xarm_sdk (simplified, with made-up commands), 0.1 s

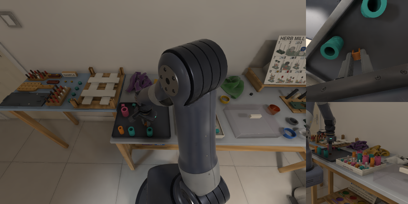R 386 191 840, 0 0 -100, 48 88 -1, 18. Base. Head 0 50. Camera 18 154 1472, 64 0 -77, 0 -100 0
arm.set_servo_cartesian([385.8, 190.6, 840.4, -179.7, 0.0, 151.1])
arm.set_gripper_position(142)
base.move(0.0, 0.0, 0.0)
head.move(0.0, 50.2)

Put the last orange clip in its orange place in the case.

arm.set_servo_cartesian([386.2, 189.4, 877.9, -179.6, 0.0, 150.6])
arm.set_gripper_position(97)
base.move(0.0, -0.2, 0.0)
